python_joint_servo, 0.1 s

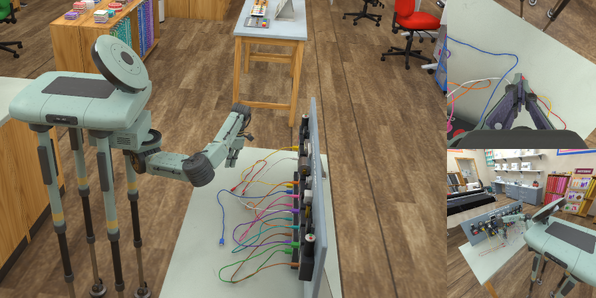R joints 46 107 -68 117 122 -106 -131, 566 95 155, -13 -7 -99, -48 88 0, 0. Torso joints 583. Base. Camera 730 -1613 1259, -10 85 -52, 99 13 3
arm.servo_j([0.805, 1.869, -1.195, 2.044, 2.130, -1.846, -2.280])
arm.gripper.move(0.000)
torso.move(0.583)
base.move(0.000, 0.000, 0.000)

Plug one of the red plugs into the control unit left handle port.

arm.servo_j([0.789, 1.828, -1.242, 2.110, 2.044, -1.835, -2.650])
